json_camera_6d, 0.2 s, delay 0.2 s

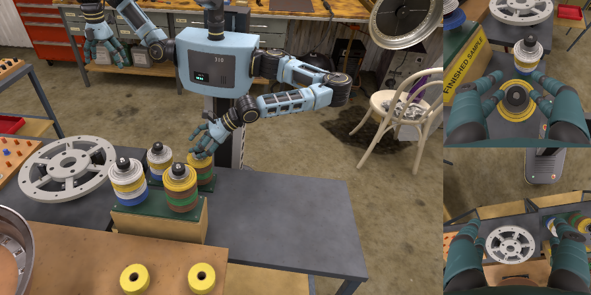R -404 -307 1001, 0 74 67, 96 20 -22, 112, tips 19 -66 131, 19 66 131, -19 66 131, -19 -66 131. L -87 -3 966, -76 53 37, -10 -66 74, 43, tips 19 30 131, 19 -30 131, -19 -29 131, -19 29 131. Base. Camera 1610, 1 -74 -67
{"right": {"position": [-0.404, -0.307, 1.001], "rotation": [0.293, -0.639, 0.711, 0.956, 0.197, -0.216], "gripper": 0.112, "thumb": [0.019, -0.066, 0.131], "index": [0.019, 0.066, 0.131], "middle": [-0.019, 0.066, 0.131], "ring": [-0.019, -0.066, 0.131]}, "left": {"position": [-0.087, -0.003, 0.966], "rotation": [-0.637, -0.532, -0.558, -0.095, -0.664, 0.742], "gripper": 0.043, "thumb": [0.019, 0.030, 0.131], "index": [0.019, -0.030, 0.131], "middle": [-0.019, -0.029, 0.131], "ring": [-0.019, 0.029, 0.131]}, "base": [0.000, 0.000, 0.000]}

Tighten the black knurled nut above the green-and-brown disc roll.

{"right": {"position": [-0.403, -0.307, 1.000], "rotation": [0.293, -0.639, 0.711, 0.956, 0.199, -0.215], "gripper": 0.112, "thumb": [0.019, -0.066, 0.131], "index": [0.019, 0.066, 0.131], "middle": [-0.019, 0.066, 0.131], "ring": [-0.019, -0.066, 0.131]}, "left": {"position": [-0.086, -0.002, 0.966], "rotation": [-0.637, -0.531, -0.559, -0.096, -0.665, 0.741], "gripper": 0.043, "thumb": [0.019, 0.030, 0.131], "index": [0.019, -0.030, 0.131], "middle": [-0.019, -0.030, 0.131], "ring": [-0.019, 0.030, 0.131]}, "base": [0.000, 0.000, 0.000]}
